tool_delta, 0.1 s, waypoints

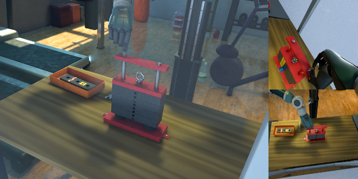R -13 296 790, -1 100 0, 4 0 -100, 2, tips 18 34 106, 18 57 108, 7 44 63, -10 42 56, -22 42 51. Base. Camera 1395, 4 49 87, 100 -7 0

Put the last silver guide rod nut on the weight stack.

R501500506500501499498t500506497i501494497m500500500r500500500l501499501 B500500500
